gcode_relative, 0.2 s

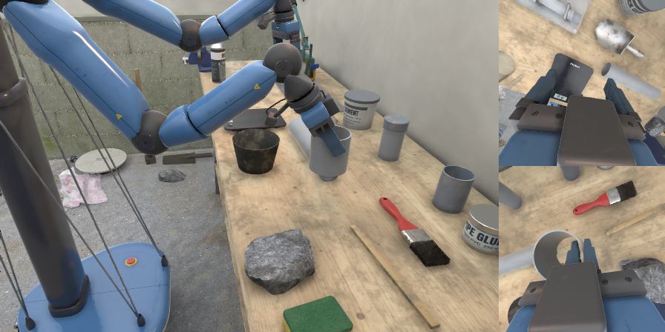R 688 -356 160, 57 -11 -82, -18 -98 1, 11. L 717 170 222, 15 -1 -99, 27 -96 5, 94. Camera 377 -1004 521, 15 85 -51, 98 -17 1

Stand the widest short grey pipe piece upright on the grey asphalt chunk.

T1 G91 G1 X-30.6 Y-37.4 Z0.5 A0.3 B0.2 C0.0 S0.0
T2 G91 G1 X0.0 Y-0.1 Z0.0
